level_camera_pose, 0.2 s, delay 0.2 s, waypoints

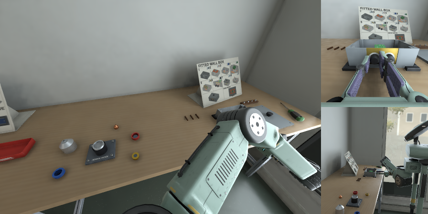R 463 457 409, -27 7 96, 96 0 27, 24. Base. Head -16 37. Camera 492, 0 61 80, 100 0 0
R616614352473507596596500527024 B500500500 E500500

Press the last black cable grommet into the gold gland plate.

R615614352474507596596500526039
